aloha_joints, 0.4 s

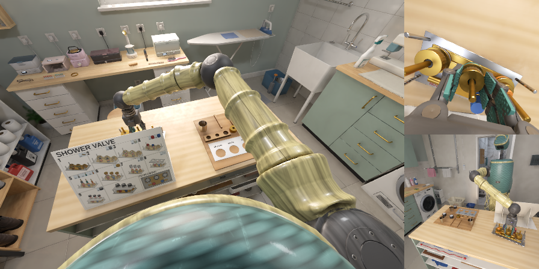R joints 95 2 62 73 -76 -66 -110, 800 177 928, 0 -1 -100, -6 -100 1, 47. Torso joints 774. Base. Head -16 50. Camera 124 -21 1618, 61 -17 -77, -27 -96 0
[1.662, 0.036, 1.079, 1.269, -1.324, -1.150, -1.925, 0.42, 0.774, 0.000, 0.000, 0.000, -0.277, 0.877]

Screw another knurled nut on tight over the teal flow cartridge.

[1.703, 0.016, 1.015, 1.274, -1.259, -1.107, -1.079, 0.34, 0.773, 0.000, 0.000, 0.000, -0.277, 0.877]
